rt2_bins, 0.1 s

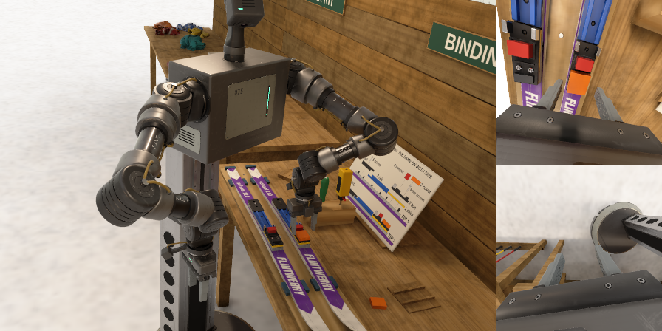R 281 -340 953, 0 0 -100, -95 31 0, 58. L 274 171 917, 5 9 -99, 52 85 10, 61. Base. Camera 1016 -1059 1836, -57 69 -44, 74 66 8

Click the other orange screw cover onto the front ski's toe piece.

0 128 128 128 128 128 128 121 146 124 130 127 126 142 113 128 128 128
